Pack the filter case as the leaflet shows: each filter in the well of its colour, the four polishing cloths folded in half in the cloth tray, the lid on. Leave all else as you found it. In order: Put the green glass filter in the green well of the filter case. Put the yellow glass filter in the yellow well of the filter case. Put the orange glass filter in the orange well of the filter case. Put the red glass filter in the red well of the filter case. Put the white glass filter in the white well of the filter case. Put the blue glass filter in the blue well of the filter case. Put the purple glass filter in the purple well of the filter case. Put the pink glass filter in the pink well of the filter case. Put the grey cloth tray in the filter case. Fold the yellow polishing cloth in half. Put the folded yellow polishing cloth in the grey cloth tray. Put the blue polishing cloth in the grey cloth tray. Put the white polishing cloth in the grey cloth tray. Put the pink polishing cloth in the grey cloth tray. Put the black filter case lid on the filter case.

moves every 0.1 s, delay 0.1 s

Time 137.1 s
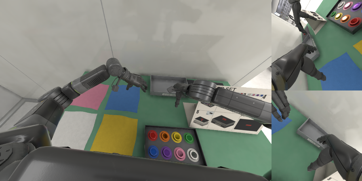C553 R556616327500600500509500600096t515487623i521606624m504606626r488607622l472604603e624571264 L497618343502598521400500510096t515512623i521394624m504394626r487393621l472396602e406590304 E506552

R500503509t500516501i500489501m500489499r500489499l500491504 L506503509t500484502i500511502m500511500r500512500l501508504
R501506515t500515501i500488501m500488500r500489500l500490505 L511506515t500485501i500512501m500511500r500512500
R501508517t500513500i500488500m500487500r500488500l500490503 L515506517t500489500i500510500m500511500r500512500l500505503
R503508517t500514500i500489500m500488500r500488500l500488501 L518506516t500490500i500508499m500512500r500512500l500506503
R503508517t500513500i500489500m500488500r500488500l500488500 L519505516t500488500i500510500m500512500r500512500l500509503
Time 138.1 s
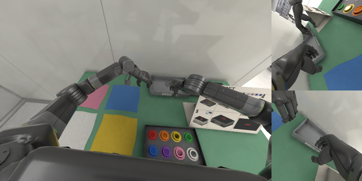C553 R558623342500600500509500600040t515521624i521576626m504575625r488574622l472575609e620574270 L511624357502598520400500510038t515479625i521425626m504426626r487426622l472421610e423590312 E506552

R503508519t500504500i500494500m500495500r500497500 L518506518t500495499i500503499m500502499r500503500l500503500
R502508519m500495500l500499500 L518506517t500498500i500503500m500501500l500501500
R502509519t500506499i500497499m500499500e493501510 L518506517t500495499i500503500m500502500
R502510517t500501500i500499500m500499500 L518506517t500501500i500501500m500500501
R502511515 L518507517m500500499
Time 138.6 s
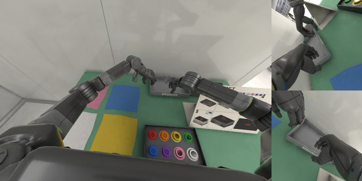C553 R560627351500600500510500599033t515523624i521571626m504571625r488571622l472573609e617576274 L520627366502598520400500510031t515476624i521429625m504429625r487429622l472426610e436588315 E506552

R501512510m500499500 L515509515m500500499
R500513505t500499500 L511512511
R499513501 L506514506m500500501
R499513500 L502515502
R499511499 L499514500
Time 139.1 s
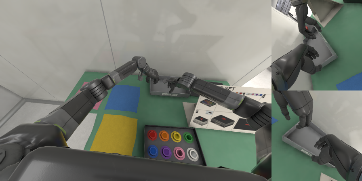C553 R561635357500600500510500599032t515524624i521570626m504571625r488571622l472573609e614579276 L528633373502598520400500510031t515476624i521430625m504430625r487429622l472426610e447587315 E506552

R499508499 L499511499
L499505499
R499500499
L499500499
hold
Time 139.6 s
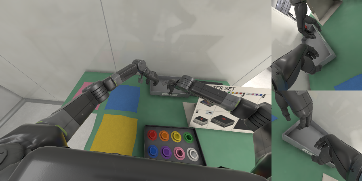C553 R561638357500600500510500599032t515523624i521570626m504571625r488571622l472573609e614580276 L528638374502598521400500510031t515476624i521430625m504430626r487429622l472426610e449589314 E506552

L499499499
hold
hold
L498498499
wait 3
R499502500 L499502499
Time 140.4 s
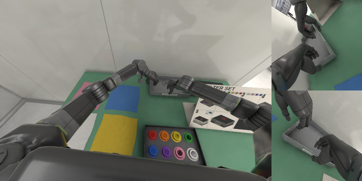C553 R561638357500600500510500599032t515523624i521570626m504571625r488571622l472573609e614580276 L528638374502598521400500510031t515476624i521430625m504430626r487429622l472426610e449589314 E506552

R499506500 L499505499
R498511500 L499510499
R498513500 L499513499
R498515499 L499516499500501499500
R499514499 L499515500
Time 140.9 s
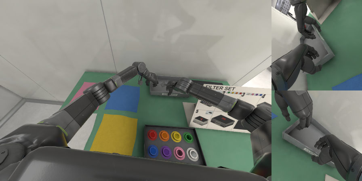C553 R560643357500600500510500599032t515523624i521570626m504571625r488571622l472573609e613582276 L528643374502598521400500510031t515476624i521430625m504430626r487429622l472426610e450590314 E506552

R498514500 L499515500
R498514500500500500500 L499514499
R498512500 L498512499
R499508500 L498509499
R499504499
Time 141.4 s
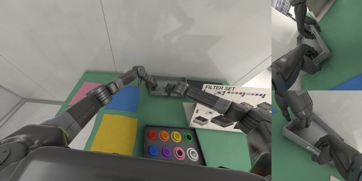C553 R560650357500600500510500599032t515523624i521570626m504571625r488571622l472573609e611586276 L528651374503598521401500511031t515476624i521430625m504430626r487429622l472426610e452592312 E506552

hold
hold
hold
Rt500502500i500496500m500497500r500497500l500497500 Lt500497500i500502500m500504500r500503500l500502500
Rt500505500i500494500m500495500r500495500l500495500 Lt500495500i500505500m500506500r500505500l500504500
Ri500494500m500495500r500495500l500495500 Lm500506500r500505500l500504500
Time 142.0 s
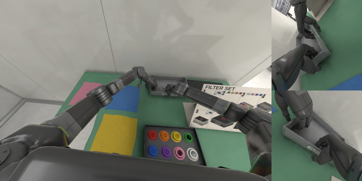C553 R560651357500600500510500599029t515525624i521568626m504569625r488569622l472571609e611587276 L528651374503598521401500511028t515475624i521431625m504432626r487431622l472428610e453593312 E506552

Rt500504500i500494500m500495500r500495500l500495500 Lt500496500i500505500m500506499r500505500l500505500
Rt500504500i500494500m500495500r500495500l500495500 Lt500496500i500505500m500506499r500505500l500506500
Rt500504500i500494500m500495500r500495500l500495500 Lt500496500i500505500m500505500r500505500l500506500
Rt500504500i500493499m500495500r500495500l500495500 Lt500496500i500505500m500504500r500505500l501506500
Rt500504500i500493499m500495500r500495500l501495500 Lt500496500i500505500m500505500r500505500l501506500
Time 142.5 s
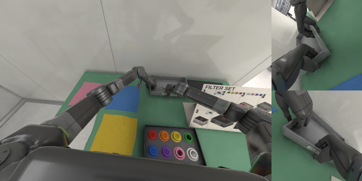C553 R560651357500600500510500599013t515531624i521558626m504561625r488561622l472563609e611586276 L528651374503598521401500511013t515468624i521439625m504441625r487439622l472436610e453593312 E506552

Rt500504500i500494500m500495500r500495500l501495500 Lt500496500i500505500m500505500r500505500l500506500
Rt500504500i500501500m500495500r500495500l500495500 Lt500496500i500505500m500502500r500505500l500506499
R499499499t500504500i500501499m500495500r500495500l500495500 L499499499t500495500i500506500m500499500r500505500l500506499
Rt500505500m500495500r500496500l500496500 Lt500495500i500502500r500505500l500504500
Rt500501499i500498499m500499499r500499499l500495500 Lt500499499i500502499m500501499r500501499l500504500
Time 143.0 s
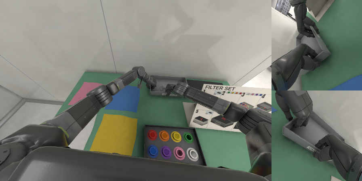C553 R560651358500600500510500599004t515536624i521555625m504554626r488554622l472556609e611586276 L528651374503598521401500511003t515463625i521445626m504444626r487445622l472445609e453593312 E506552

Rt501511496i499493498m500497497r500497499 Lt501489496i499507497m500505499r501503499l501501500
Rt502521491i499488496m500494496r500496498l501499499 Lt502479491i499513495m500507497r501505498l501502499
Rt503528487i499486494m501492496l501498499 Lt503472487i498516493m500508496
Rt503527488r501496498
Rl500499500 Lm501507497r501505498
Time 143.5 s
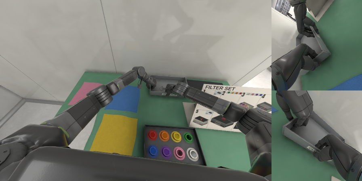C553 R560651357500600500510500600000t516538624i521553625m504553625r487553622l472553609e611586276 L528652374503598521401500511000t515461624i519447625m503446625r487447622l472447609e453593312 E506552

Rm500493497
Rt502526488l500499500
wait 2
R499495499l501498499 L499495500
R499490499 L499490500
R499486499e503492502 L498485500
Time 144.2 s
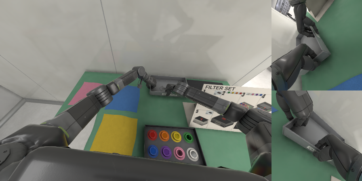C553 R560651357500600500510500600000t516538624i522553625m504553625r488553622l472552609e611586276 L528651374502598521401500511000t515461624i517447625m504446625r488447622l472447609e453593312 E506552

R498484499 L497483499
R493483499 L492484499
R487484499 L486484499e483496504
R479484499 L479485499
R474483500 L473484499
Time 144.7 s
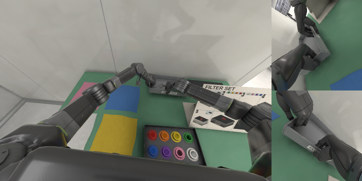C553 R557644357499600500510500600000t516538624i522553625m504553625r488553622l472554610e611584277 L524644374502598520401500511000t515461624i517447625m504446625r488446623l471446610e448591313 E506552

R471483500 L470485499
R470483499 L469484498
R471483495 L471485495
R472484490 L472485490
R477487483e493499508 L477488483t503474488
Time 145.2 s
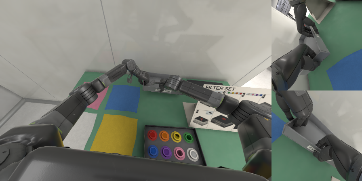C553 R543637356499600500510500600000t516538624i522553625m504553625r488553622l472554610e605584283 L511637372502598520401500511000t515461624i517447625m504446625r488446623l471446610e434591313 E506552

R482491476500500499500e498499503 L482491475501499500500
R489494471l503496499e503501497 L488494469501498500500
R494496468e506503492 L493496467
R497498467500500500500e508503490 L496498466
R497499467500499500500e508503490 L497499466500499499500
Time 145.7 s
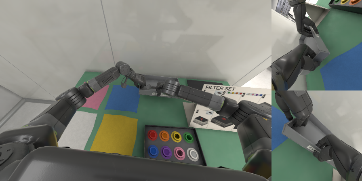C553 R536634344500600500509500600000t516538624i522553625m504553625r488554622l473554610e605585284 L504634359502598521400500510000t514461624i517447625m504446625r488446623l471446610e420594308 E506552

R497499468e507503491 L497500466500498499500
R497498467e506503492 L497499466
R497497469500500499500 L497498467
R497498470 L497499469500499500500
R497499476 L498499475
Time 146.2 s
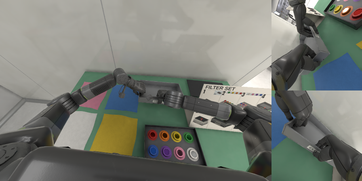C553 R535634330499600500507500600000t516538624i522553625m504553625r488554622l473554610e609586279 L503634345502598521400500509000t514461624i517447625m504446625r488446623l471446610e411597303 E506552

R498499483500500499500 L499499483
L499499491501499499500e495499498
R499498497
hold
Rt502525489m500494497r501495498l502495498 L500498499500499500500
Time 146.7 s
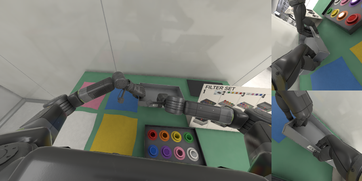C553 R535634323500600499506501600000t516538624i522553625m504553625r488554622l473554610e610587277 L502634337502598521400500508000t514461624i517447625m504446625r488446623l471446610e408598301 E506552

hold
L500498499501499499500
hold
hold
R500498499501501499500
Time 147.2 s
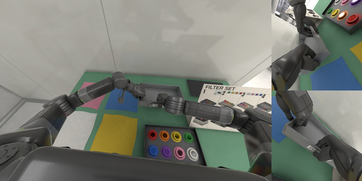C553 R535634322500600499506501600000t516538624i522553625m504553625r488553622l472554610e610587277 L502634337502598521400500507000t514461624i517447625m504446625r488446623l471446610e408598301 E506552

hold
Lt503474489r500506497l501504499
hold
hold
L500499499
hold
L500499499
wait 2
R499498500502501499500 L500498499502499499500r501505498l502504498
R499497499503501498500 L500497499503499499500
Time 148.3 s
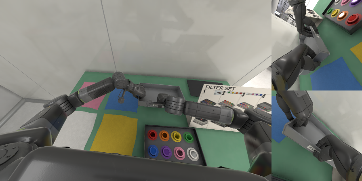C553 R535634322500600500506500600000t516538624i522553625m504553625r488553622l472554610e610587277 L502634337502598521400500508000t514462624i517448625m504447625r487447622l471446610e408598301 E506552

R499497499504501498500 L499497499504499498500
R499496499505501498500 L499497498505499497500
R499496499505501498500 L499497498505499497500
R499496499505500497500t501525489i498487495l503495498 L499496499506499498500
R499496499505500497500 L499496499505499498500
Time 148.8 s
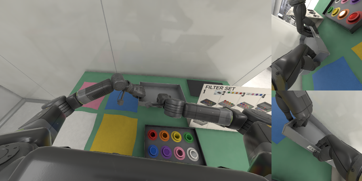C553 R535633323502600505507495600000t516538624i522552625m504553625r488553622l472554610e609588277 L502634337504596526400502507000t514462624i517448625m504447625r487447622l471447609e406599299 E506552

R499497499505501498500 L499497499505499498500
R500497499504501498500 L500497499505499497500
R500497499504501498500 L500497499504499498500
hold
L499498499502499499500
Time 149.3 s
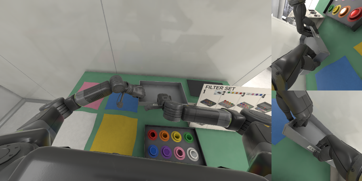C553 R535632323505599513506487599000t515538624i520552625m504553625r488553622l472554610e609589277 L502632338507594534400505507000t514462624i517448625m504447625r487447622l471447609e404599297 E506552

Lm500506497l503504499
hold
hold
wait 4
B497500500
B490500500
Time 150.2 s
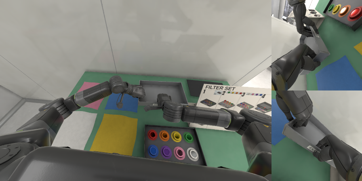C553 R535632323506599514506486599000t515538624i520552625m504553625r488553622l472554610e609589277 L502632338507594535400505507000t514462624i517448625m503447625r487447622l471447610e404600297 E506552

R501498498 B478500500
B466501500
R500497494 B456501500
B448500501
B441500501
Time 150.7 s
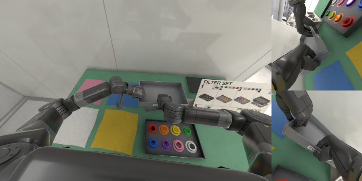C553 R535632322505599513506486599000t515538624i520552625m504553625r488553622l472554610e608589272 L502632336507594534400505507000t514462624i517448625m503447625r487447622l471447610e403599292 E506552

B436500501
B433501500
B434501500
B436501501
B440500501
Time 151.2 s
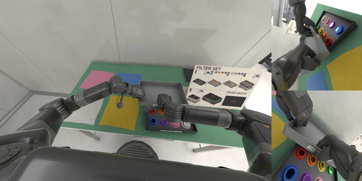C553 R535632323505599514506486599000t515538624i520552625m504553625r488553622l472554610e609589277 L502632338507594535400505507000t514462624i517448625m503447625r487447622l471447610e404600297 E506552

B448500501
B456500500
Rt502524490i500487494m500495498l502495498 B466500500
B477500500
B488500500
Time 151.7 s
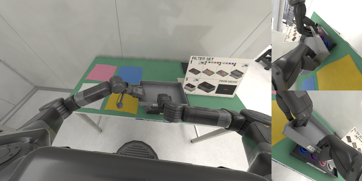C552 R535632324506599514506486599000t515538624i520552625m504553626r488553622l472554610e609589278 L502632338507593535400505507000t514462624i517448625m503447625r487447622l471447610e404600298 E506552

hold
hold
hold
hold
Lm501505497l502505498
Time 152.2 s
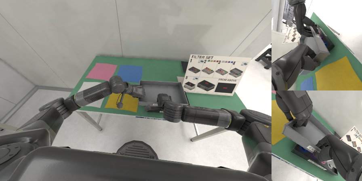C553 R535632323506599514506486599000t515538624i521552625m503553626r488553622l472554610e609589277 L502632338507594535400505507000t514462624i517448625m503447625r487447622l471447610e404600297 E506552

hold
hold
hold
hold
R503499499 L503500499
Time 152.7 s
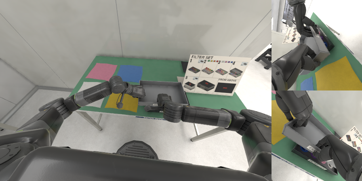C553 R535632323506599514506486599000t515538624i521552625m503553626r488553622l472554610e609589277 L502632338507594535400505507000t514462624i517448625m504447625r487447622l471447610e404600297 E506552

R507500497 L507500498
R513502496 L512502496
R516503496 L516502496
R517503497 L517503497
R517502497 L517503497
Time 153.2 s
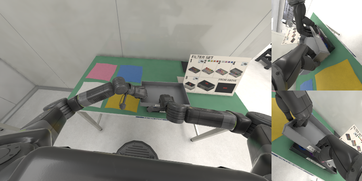C553 R539633322506599514506486599000t515538624i521552625m503553626r488553622l472554610e613588273 L507634337507594535400505507000t514462624i517448625m504447625r487447622l471447609e408601298 E506552

R516502497 L516503497
R516503496 L515503496
R516503496 L515503497
R515504496 L515504497501500499500
R511505497 L511505498
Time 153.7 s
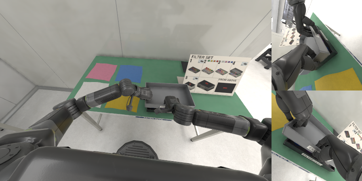C553 R547636321506599514506486599000t515538624i521552625m503553626r488553622l472554610e619585265 L515636336507594534400505507000t514462624i517448625m504447625r487447622l471447609e415604299 E506552

R507507498 L506506498
R503507499 L502507498
R500506499 L500507499
R499503499
hold
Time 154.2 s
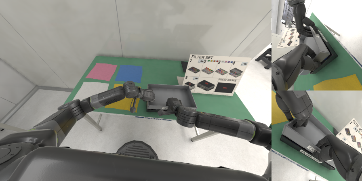C553 R551640321505599514506486599000t515538624i521552625m503553626r488553622l472554610e621584262 L518640335507593535400505508000t514462624i517448625m504447625r487447622l471447609e418606299 E506552

Rm501495497r500497498l502495498
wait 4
R498498500
hold
hold
L499498499500499499500
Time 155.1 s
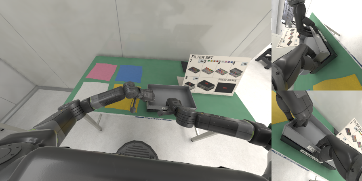C553 R551640321506599514506486599000t515538624i521552625m504553625r488553621l472553609e621585262 L518640335507593535400505508000t514462624i517448625m504447625r487447622l471447609e418606299 E506552

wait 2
R499500500 L499500500
R499501500t501524490r500498499l503495498 L499502500
R499502500e499499503 L499503500
R499502500 L499502500
R499502500 L499502500
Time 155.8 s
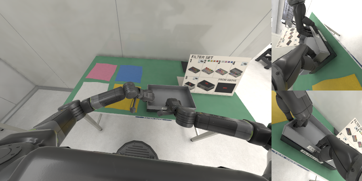C553 R551641321505599514506486599000t515538624i521552625m504553625r487553622l472553609e620585262 L518642336507594534400505508000t514462624i517448625m504447625r487447622l471447609e418606299 E506552

R499502499 L499502499
R499502499 L499502499
R499501499 L499502499
R499501499 L499502499
R499501499 L499501499
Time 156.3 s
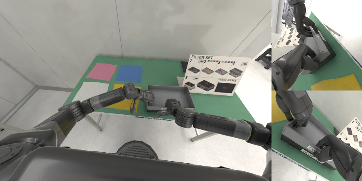C553 R551643321506599514506486599000t515538624i521552625m504553625r487553622l472553609e620585262 L518644336507594534400505508000t514462624i517448625m504447625r487447622l471447609e418607298 E506552

hold
hold
R499500499500501500500t501518493i499491496m500497498l502496498 L499501500500500500500t502480492i502511495m500504498r501504498l501504499
Rt500506498i500497499m500499500r500499500l501499499 Lt501493498i501504499m500501500r500501499l501501500
Rt500499500i500501500m500501500r500501500l500501500 Lt500501500i500499500m500499500r500499500l500499500
Rt500499500i500501500m500501500r500501500l500501500 Lt500501500i499499500m500498500r500498500l500498500
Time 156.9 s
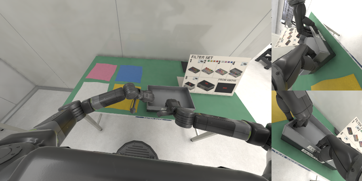C553 R551643321505599514506486599001t515537624i521553625m504553626r487554622l472554609e620586262 L518644336507594534400505508001t514463624i518448625m504447625r487447622l471447610e418607299 E506552

Rt500498500i500502500m500502500r500502500l500502500 Lt500501500i499498500m500498500r500498500l500498500
Rt500498500i500502500m500502500r500503500l500502500 Lt500502500i499498500m500497500r500497500l500498500
Rt500495500i500506500m500507500r500507500l500506500 Lt501505500i499493500m500494500r500493500l500495499
Rt500490500i500512500m500512500r500512500l500512500 Lt501510500i500488500m500491500r501489500l500488500
Rt500493500l500510500 Lt501507500i502489500m500490500r501491499
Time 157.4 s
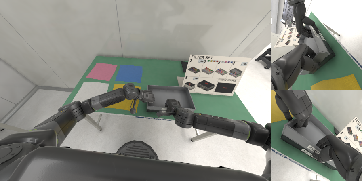C553 R551644321506599514507486599009t515533624i521556625m504557626r487558622l472558609e620586262 L518644336507594535400505508009t514467625i517444625m504442625r487442622l471443609e418607298 E506552

Rl501508500 Lr501494500l500491500
Li503497500r500497500l501496500
hold
Ll501499500
hold
